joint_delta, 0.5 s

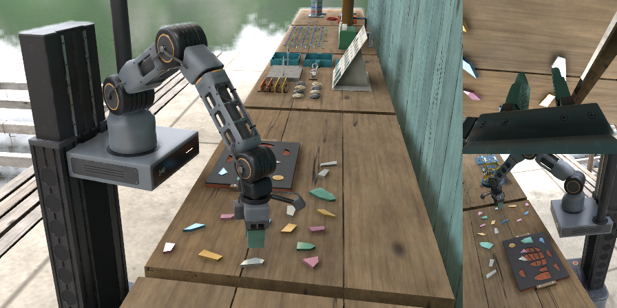R joints 25 51 87 0 42 -53, 525 -219 871, -1 1 -100, 46 -89 -1, 38. Torso joints 554. Base. Camera 884 -1187 1506, -36 85 -38, 92 39 -2

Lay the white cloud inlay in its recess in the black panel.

R526549429495516457500 B500500500
